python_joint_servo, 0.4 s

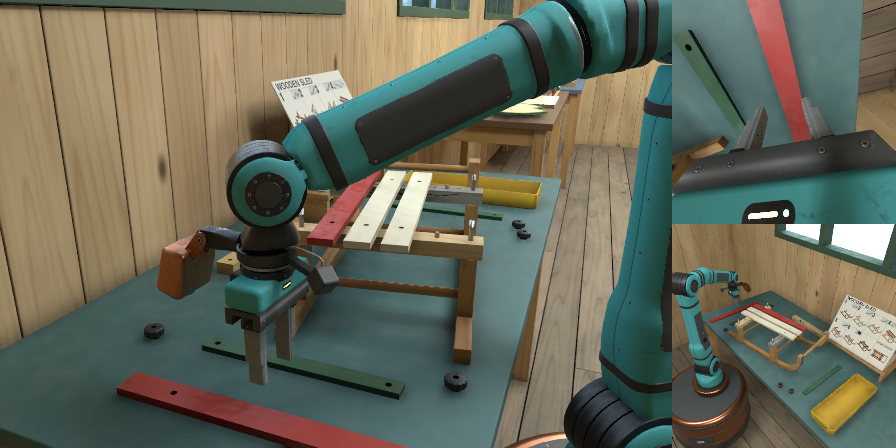R joints -28 -4 118 0 66 38, 523 246 93, 0 0 -100, 17 99 0, 49. Camera 275 813 482, 27 -91 -33, -96 -28 0
arm.servo_j([-0.489, -0.075, 2.057, -0.001, 1.158, 0.660])
arm.gripper.move(0.049)

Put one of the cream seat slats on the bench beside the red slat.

arm.servo_j([-0.372, -0.188, 1.973, 0.001, 1.353, 0.875])
